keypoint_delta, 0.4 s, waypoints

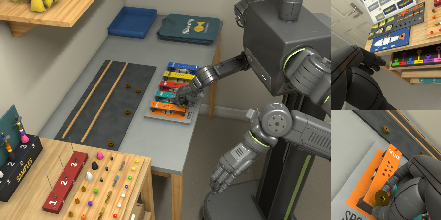R 56 1077 1219, -1 100 -1, -95 0 31, 13, tips 11 20 105, 13 55 105, 5 38 53, -8 35 48, -18 34 43. L 148 757 579, 0 100 0, 91 0 41, 81, tips 13 10 103, 18 -89 104, 3 -90 105, -11 -90 102, -24 -88 86. Base. Camera 1963, -1 67 74, 100 2 0

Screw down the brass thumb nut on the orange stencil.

R500500498505501529495500470t501494499i500507500m500499504r500499503l501499501 L500500501500499500500499500 B500500500
